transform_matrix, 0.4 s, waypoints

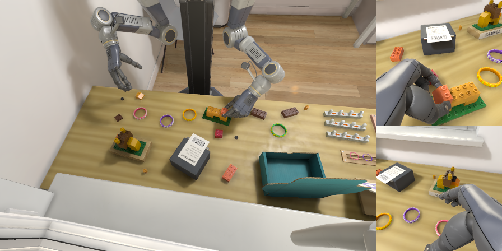R 351 -202 951, 6 57 -82, 99 -10 0, 96, tips 15 -12 123, 21 106 124, 4 106 125, -13 107 122, -28 104 102. L 392 188 821, -9 -56 -82, -97 24 -6, 13, tips 18 -28 124, 16 -68 125, 7 -45 64, -10 -43 57, -21 -41 52. Base. Camera 869 148 1521, -48 -14 -87, -16 98 -7
right matrix: 0.086 0.995 0.059 0.351 0.814 -0.104 0.572 -0.202 0.575 -0.001 -0.818 0.951; gripper: 0.096; thumb: 0.015 -0.012 0.123; index: 0.021 0.106 0.124; middle: 0.004 0.106 0.125; ring: -0.013 0.107 0.122; little: -0.028 0.104 0.102
left matrix: -0.232 -0.969 -0.089 0.392 -0.789 0.241 -0.564 0.188 0.568 -0.060 -0.821 0.821; gripper: 0.013; thumb: 0.018 -0.028 0.124; index: 0.016 -0.068 0.125; middle: 0.007 -0.045 0.064; ring: -0.010 -0.043 0.057; little: -0.021 -0.041 0.052
base: 0.000 0.000 0.000

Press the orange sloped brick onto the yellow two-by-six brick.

right matrix: 0.089 0.994 0.059 0.352 0.814 -0.107 0.571 -0.202 0.574 -0.002 -0.819 0.951
left matrix: -0.218 -0.969 -0.113 0.391 -0.791 0.244 -0.561 0.187 0.572 -0.033 -0.820 0.811; gripper: 0.001; thumb: 0.021 -0.070 0.103; index: 0.023 -0.027 0.103; middle: 0.007 -0.045 0.063; little: -0.021 -0.042 0.051
